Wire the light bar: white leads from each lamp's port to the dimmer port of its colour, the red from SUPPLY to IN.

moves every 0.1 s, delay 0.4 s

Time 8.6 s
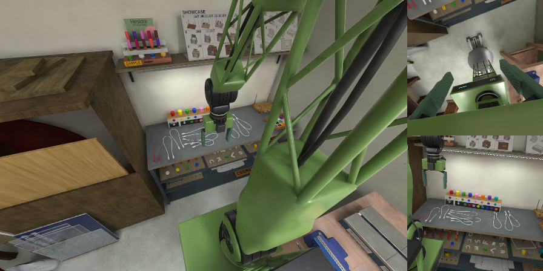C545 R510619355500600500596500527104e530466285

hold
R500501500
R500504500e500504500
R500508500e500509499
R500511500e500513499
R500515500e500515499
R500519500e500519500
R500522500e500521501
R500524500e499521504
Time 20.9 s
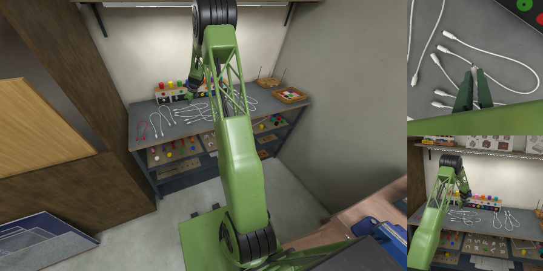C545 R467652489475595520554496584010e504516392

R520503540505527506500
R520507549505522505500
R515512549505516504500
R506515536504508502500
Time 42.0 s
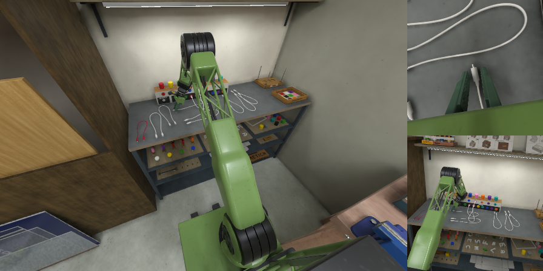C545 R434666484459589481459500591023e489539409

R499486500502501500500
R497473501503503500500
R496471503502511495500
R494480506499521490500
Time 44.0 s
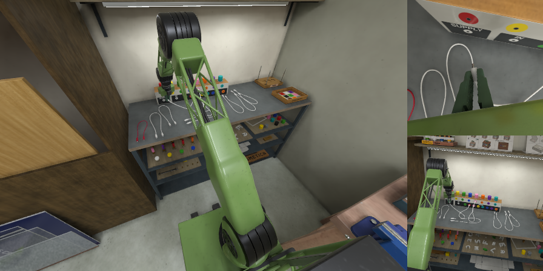C545 R422648493487595527578493562010e474524390

R491497519
R496500511
R499500504
hold
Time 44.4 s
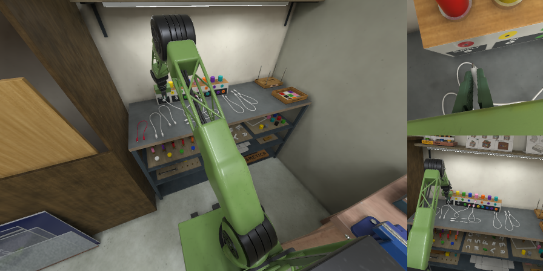C545 R414645501488590541595499530010e469527390

hold
R499499502
R498498504
R498499506
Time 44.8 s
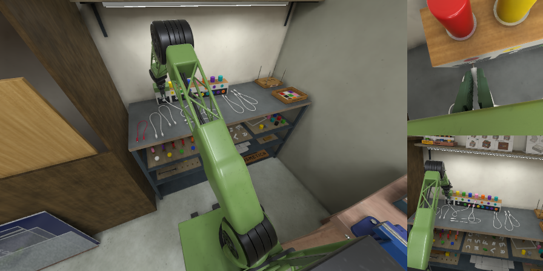C545 R412645506487589543596500529010e468529391

R498499507
R498500509
R497500511501500501500
R497500510
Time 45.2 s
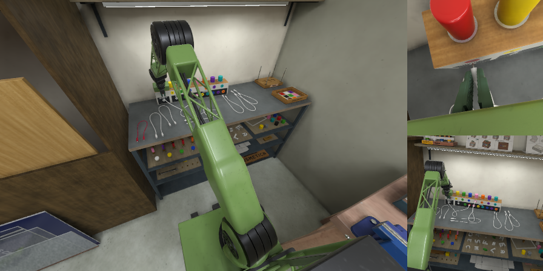C545 R412644507487589543596500529010e468530392

hold
hold
hold
R498501507
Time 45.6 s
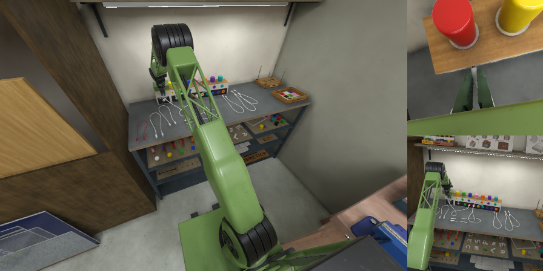C545 R411644509487590542596500529010e468532394

R497501509
hold
hold
hold
R499500503
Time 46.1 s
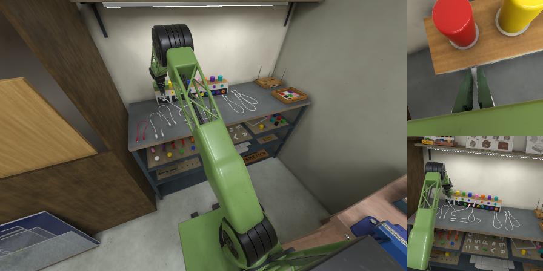C545 R411644510487590542596500529010e468532394

R500500500502500500514
R500500500
hold
hold
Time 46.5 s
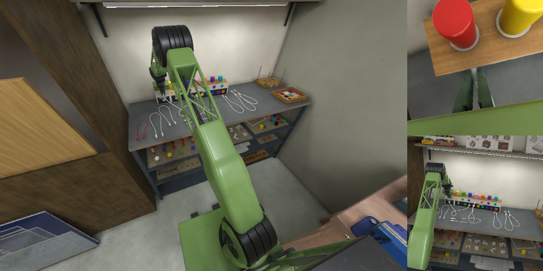C545 R411644510487590542596500529010e468532394

R500498498
R502488493
R506478486500498500500
R516476471497489496500
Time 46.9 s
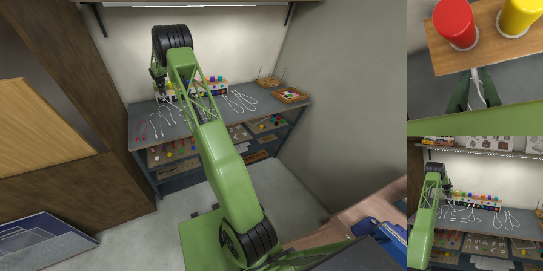C545 R411644510487589543596500529024e468532394

R524482460495480491500
R525492462494475491500
R522502470494474492500
R521508475494473492500
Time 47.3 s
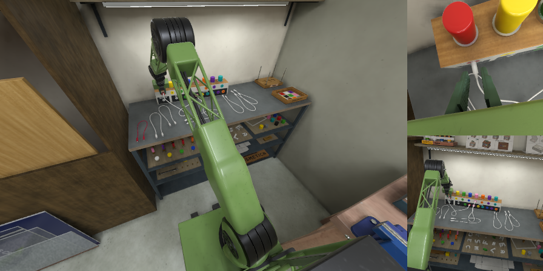C545 R414637503486590541593498536024e471524388

R521508475494473494500
R522509476494473495500
R521511477495473497500
R520511477495473498500
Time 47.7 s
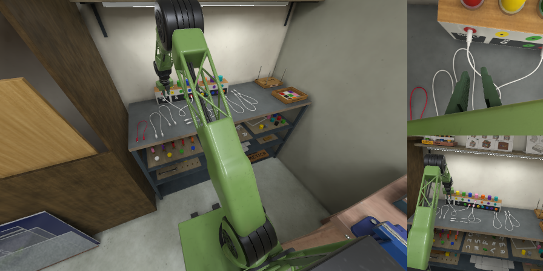C545 R425636489485595528572491569024e478516383

R521510477495473500500
R520510477496473501500
R521510477497473502500
R520510477497474504500
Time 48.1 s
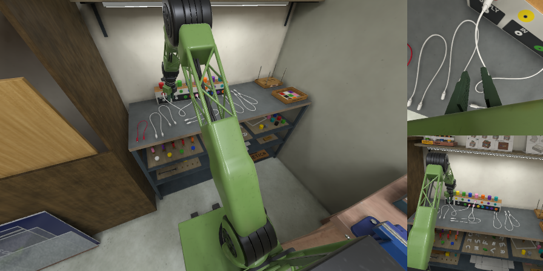C545 R433640480481597516542493590024e483513383

R520511477497474506500
R521510477498474507500
R521510477499475508500
R521511476500476509500
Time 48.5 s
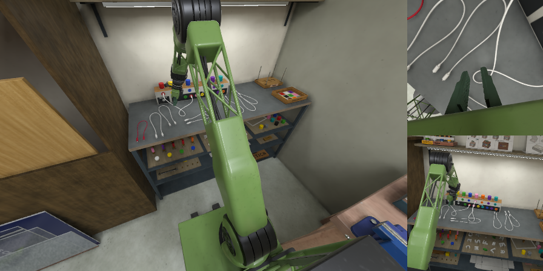C545 R442644469475597502502498600024e490512383

R525513472500478509500
R532515465498483508500
R533517465495489506500
R524516474494496502500
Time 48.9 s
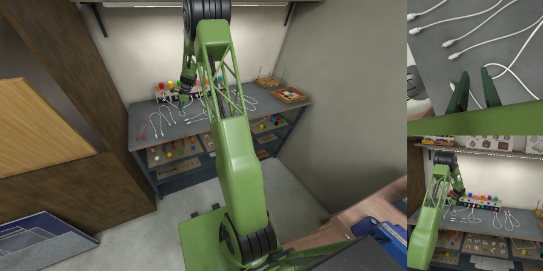C545 R451649459466593489465498594024e497511385

R514513485495500500500
R506507494
R502504499
hold
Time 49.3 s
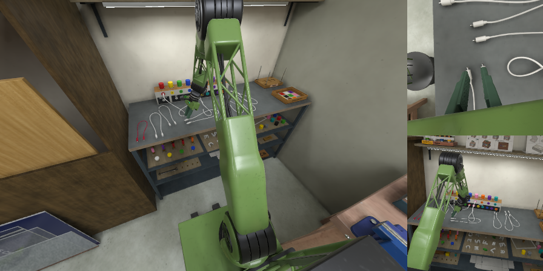C545 R465657444460589476446498584024e507511388

hold
hold
hold
R500508500500501500500
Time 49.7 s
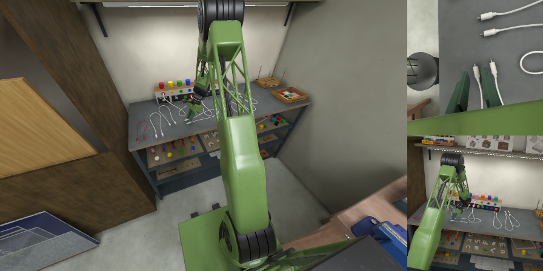C545 R467659443460588475446500584024e507512389

R500515500
R499517500500501500500
R499514500500501499476
R499510500
R499505499500500500500
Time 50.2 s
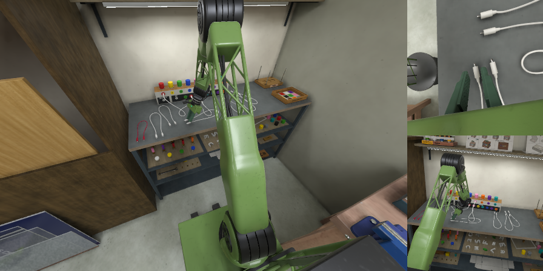C545 R467661443460588475447500585024e507513390

hold
hold
hold
R502486503503500501500
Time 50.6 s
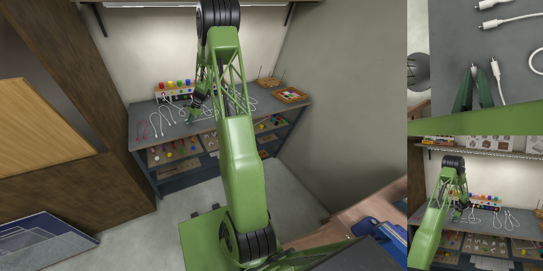C545 R466666442460588475447500585012e506516393

R505471508505502501500
R516465523505509499500
R526470540505516496500
R532479549503525494500
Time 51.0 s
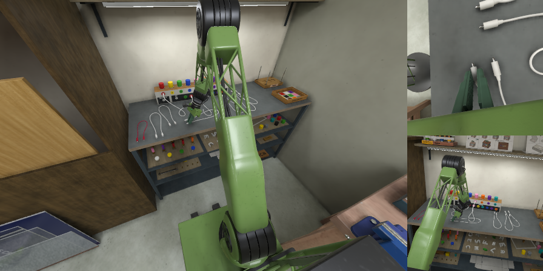C545 R467664443460588477447498585010e507514391

R534486551500532493500
R534493552499535494500
R534495551500536495500
R534494550501536496500
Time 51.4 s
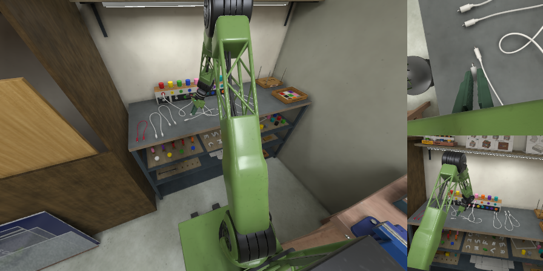C545 R476651458461592492469495595010e514508386

R534494551501537497500
R534495551501537499500
R534495551502536501500
R534495551504536503500
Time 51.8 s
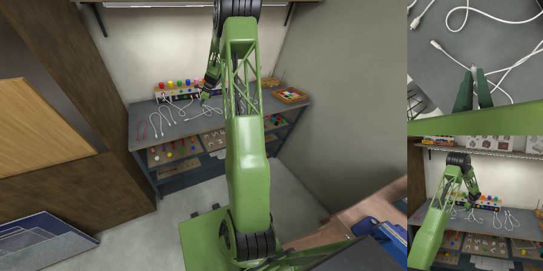C545 R492648481468594510522497598010e521510389

R532495550505535504500
R532500552505534505500
R530506556505532506500
R520518554505523505500
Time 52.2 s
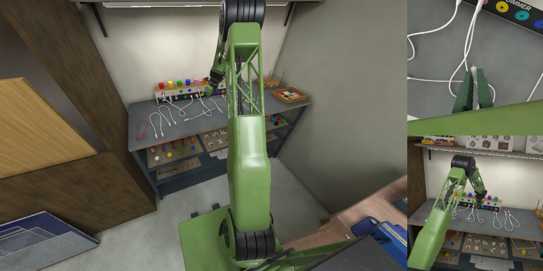C545 R504646500476594525565496576010e524514393

R508530549504514503500
R499532537
R496525523
R497514511
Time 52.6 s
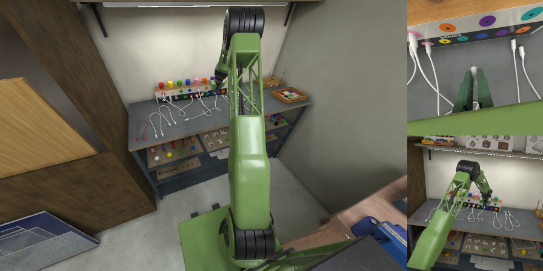C545 R518646524485590541593499537010e529522401

R498507505
R499502501
hold
hold
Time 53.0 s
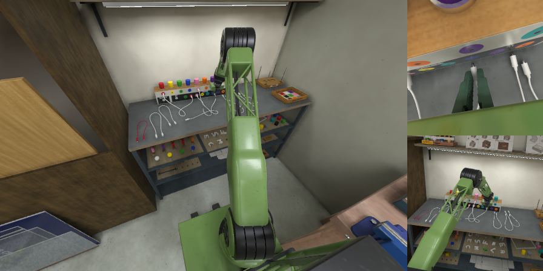C545 R518658538487589544596500529010e529537414

R499500501
R498500503
R498500505
R498500507
R498500509
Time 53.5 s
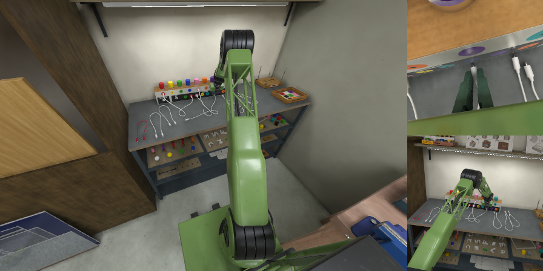C545 R517659538487589544596500529010e529538415

R497500511
R497500509
R498500506
R498500506502500501500
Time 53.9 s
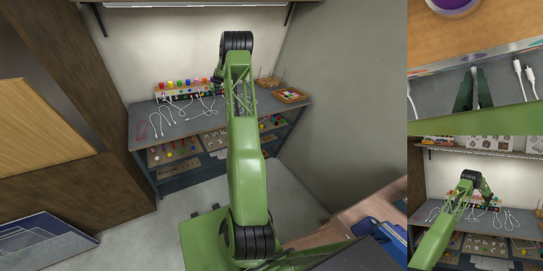C545 R517659541487589544596500529010e528540416

hold
hold
R499500503
R500500500502500500514
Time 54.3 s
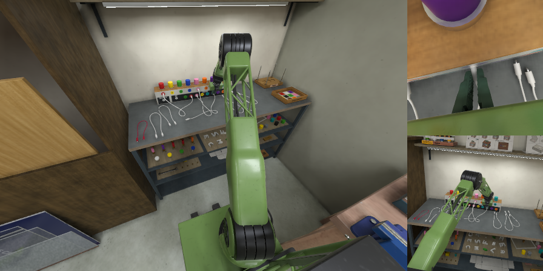C545 R516659542487590543596500529010e528541417

hold
hold
hold
R500499498
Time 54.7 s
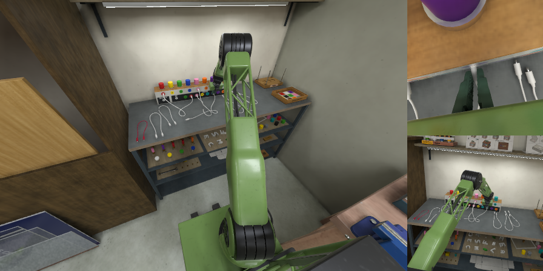C545 R516659542487589543596500529010e528541417

R502492492499500500500
R505484483
R509476469498496499500
R508471458497491497500
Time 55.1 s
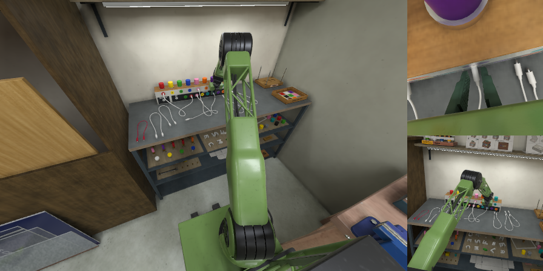C545 R516659541487589544596500529024e528540416

R498476451495481495500
R485486448494472494500
R474497450494467494500
R467502452495465495500
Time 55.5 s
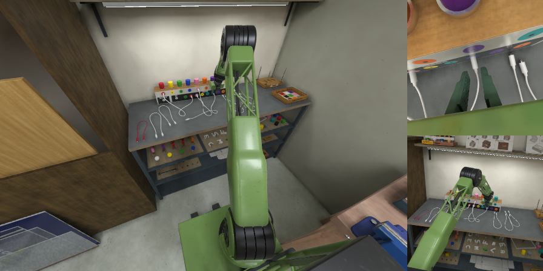C545 R519652534487590542595499531024e530532410

R463507455496464497500
R462509456496463499500
R461509457497462501500
R461509457498461502500
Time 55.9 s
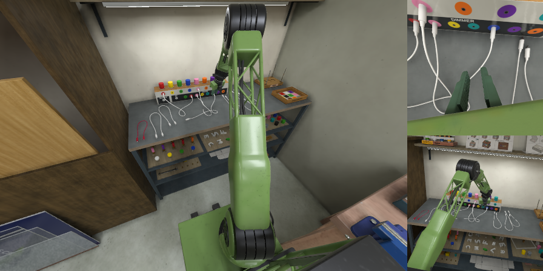C545 R514645512481593530577495564024e529519399

R460509457498462504500
R460509457499463506500
R460509456499463507500
R459509455499465508500
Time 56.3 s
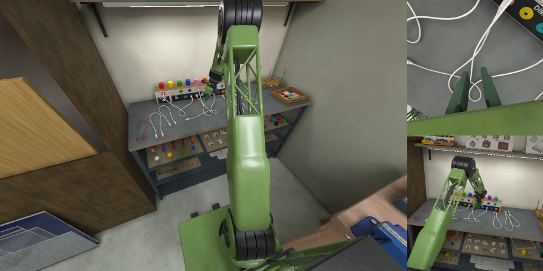C545 R496649490470595510524497597024e521515395

R460510456498473507500
R462509457497481504500
R470509466497489502500
R481511479496495500500
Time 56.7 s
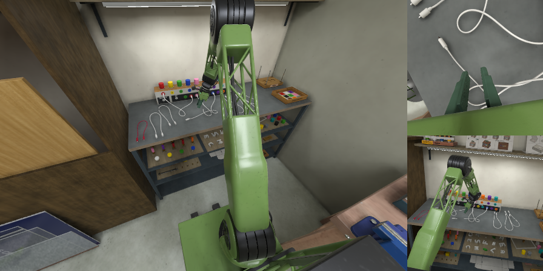C545 R479652471462592490469497595024e514515394

R491509490497498500500
R496505497
hold
R500500500
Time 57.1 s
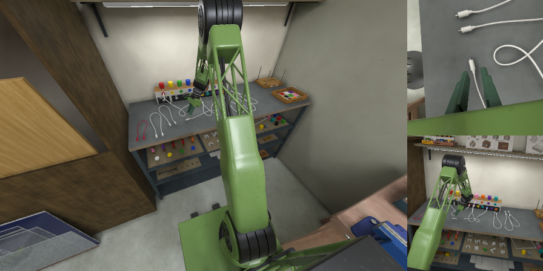C545 R464657455461589478447498585024e506516393

hold
R500500500
R500501500
R500507500
